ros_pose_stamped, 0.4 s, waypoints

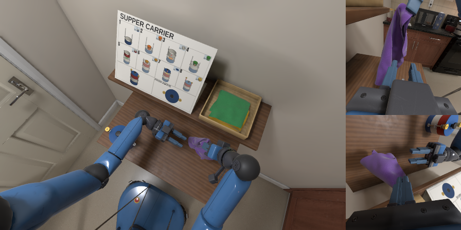R 503 -111 347, 26 49 -83, -23 87 44, 2. L 502 -5 238, -2 -98 -21, -100 2 0, 30. Base. Camera 293 -51 1037, 36 17 -92, 47 -88 2
right_pose: {position: {x: 0.5029, y: -0.1107, z: 0.3473}, orientation: {x: -0.081, y: 0.953, z: 0.245, w: 0.159}}
right_gripper: {position: 0.0020}
left_pose: {position: {x: 0.5016, y: -0.0054, z: 0.2382}, orientation: {x: 0.546, y: -0.556, z: 0.438, w: 0.449}}
left_gripper: {position: 0.0305}
base: {forward: 0.0000, left: 0.0000, turn_left: 0.000}

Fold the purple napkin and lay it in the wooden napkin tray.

right_pose: {position: {x: 0.5022, y: -0.1110, z: 0.3481}, orientation: {x: -0.081, y: 0.953, z: 0.245, w: 0.159}}
right_gripper: {position: 0.0030}
left_pose: {position: {x: 0.5051, y: -0.0275, z: 0.2339}, orientation: {x: 0.545, y: -0.557, z: 0.438, w: 0.449}}
left_gripper: {position: 0.0275}
base: {forward: 0.0000, left: 0.0006, turn_left: 0.000}
